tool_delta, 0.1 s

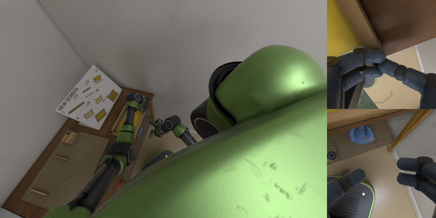R -70 777 261, -37 82 44, 54 -20 82, 40, tips 0 -29 130, 12 28 130, -12 28 131. L -152 825 439, -3 100 -3, 72 4 69, 0, tips 0 5 128, 12 -4 130, -12 -4 130. Base. Head -37 62. Camera 1653, 0 88 47, 100 0 0

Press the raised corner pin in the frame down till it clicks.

R500500500500500500501t500500500i500500500m500500500 L500500494500500500505t500508501i500492501m500491501
